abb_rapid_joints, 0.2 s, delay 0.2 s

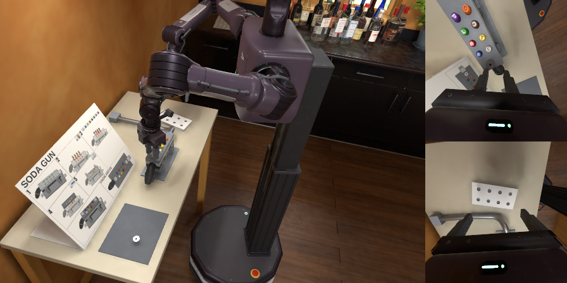R joints 104 69 -119 125 -74 -5 70, 366 -283 1017, 0 0 -100, -96 27 0, 110. L joints 111 16 -132 107 -51 9 -142, 430 77 995, 0 0 -100, -66 75 0, 33. Torso joints 860. Base. Camera 314 929 1812, -9 -75 -66, -100 5 9
T_ROB_R: MoveAbsJ [104.4,68.8,-119.4,124.8,-73.6,-5.0,69.7], vmax, fine, tool0;
T_ROB_R: g_MoveTo 109.8;
T_ROB_L: MoveAbsJ [111.1,16.3,-131.8,106.9,-50.7,9.4,-142.3], vmax, fine, tool0;
T_ROB_L: g_MoveTo 33.4;
Set_torso [860.2];
Set_base [0.0,0.0,0.0];

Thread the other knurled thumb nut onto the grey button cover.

T_ROB_R: MoveAbsJ [104.4,69.0,-119.4,124.8,-73.6,-5.0,69.5], vmax, fine, tool0;
T_ROB_L: MoveAbsJ [107.8,31.9,-128.9,109.1,-57.7,4.8,-118.7], vmax, fine, tool0;
